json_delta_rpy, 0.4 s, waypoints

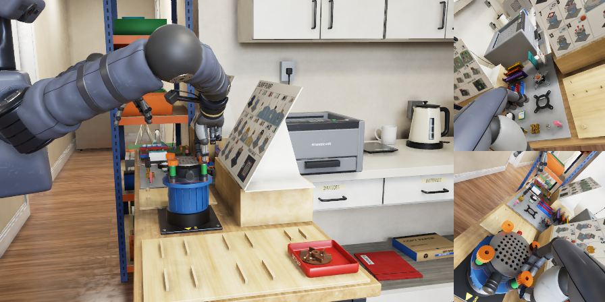R 499 -133 196, 2 3 -100, 35 94 3, 18, tips 15 29 124, 24 61 125, 7 62 125, -10 43 56, -22 42 51. L 471 305 241, 0 0 -100, -100 0 0, 96, tips 15 12 123, 21 -106 124, 4 -106 125, -13 -107 122, -28 -104 102. Base. Camera -63 -1149 446, 52 83 -20, 85 -53 -1

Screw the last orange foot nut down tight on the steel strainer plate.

{"right": {"position": {"x": 0.4, "y": 0.0, "z": -1.6}, "rotation": {"roll": 0.2, "pitch": 0.1, "yaw": -27.8}, "grip": 0.03, "thumb": {"thumb_x": 1.0, "thumb_y": 13.4, "thumb_z": -3.3}, "index": {"index_x": -1.1, "index_y": -5.4, "index_z": -1.6}, "middle": {"middle_x": -0.7, "middle_y": -8.8, "middle_z": -3.5}, "ring": {"ring_x": -0.3, "ring_y": -0.5, "ring_z": 0.1}, "little": {"little_x": 0.7, "little_y": -0.9, "little_z": 0.9}}, "left": {"position": {"x": 0.5, "y": 0.0, "z": -0.6}}, "base": {"forward": 0.0, "left": 0.2, "turn_left": 0.0}}
